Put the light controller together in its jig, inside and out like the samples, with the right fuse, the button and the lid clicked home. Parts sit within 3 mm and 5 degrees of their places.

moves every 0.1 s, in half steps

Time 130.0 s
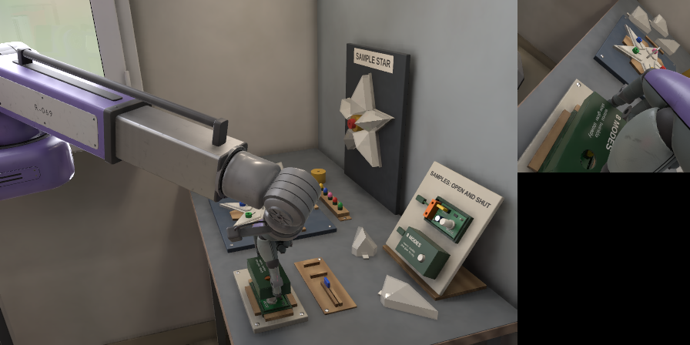C523 R496618414500600502474498597059t515492622i516600620m507533570r492529564l483531556e486562399

hold
hold
R500512504
R501524507501500498500
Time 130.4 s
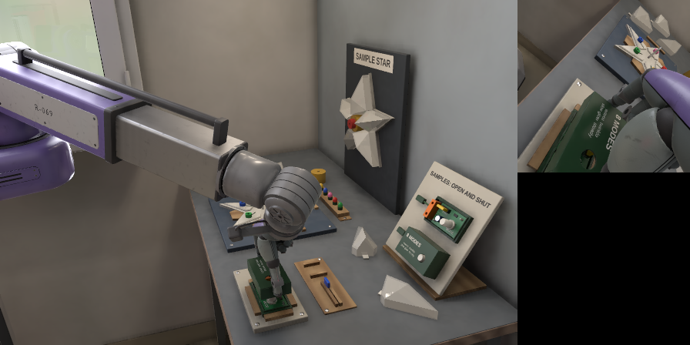C523 R496618414500600501473499596059t515492622i516600620m507533570r492529564l483531556e486563399

R502530505
R501524503
R499514502
hold
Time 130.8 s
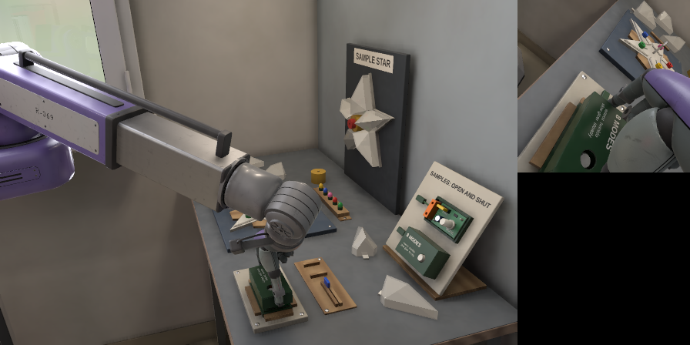C523 R497623415501600502473498596059t515492622i516600620m507533570r492529564l483531556e486567400

R498500499
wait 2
Rt501517502i500490502
R499498502
R501498503
